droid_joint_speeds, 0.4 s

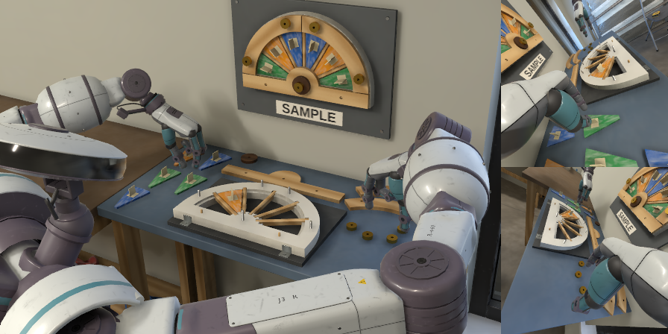R joints 137 36 -95 77 126 -68 -51, 845 -89 950, 0 1 -100, 5 100 1, 60, tips 21 3 154, 21 113 155, 9 54 93. L joints 93 83 -48 100 116 -65 -44, 682 478 909, 8 -9 -99, -58 81 -12, 5, tips 21 -40 154, 24 -76 155, 9 -55 93. Torso joints 269. Camera -110 -924 1755, 51 72 -48, 80 -60 -5

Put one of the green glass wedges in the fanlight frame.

[0.00, 0.00, 0.00, 0.00, 0.00, 0.00, 0.00, 0.50, 0.000, 0.000, 0.000, 0.000, 0.000, 0.000, 0.000, 0.000, 0.000, -0.03, 0.00, -0.01, -0.02, 0.02, 0.01, -0.07, 0.96, 0.000, 0.000, 0.000, 0.000, 0.000, 0.000, 0.000, 0.000, 0.000, 0.000]
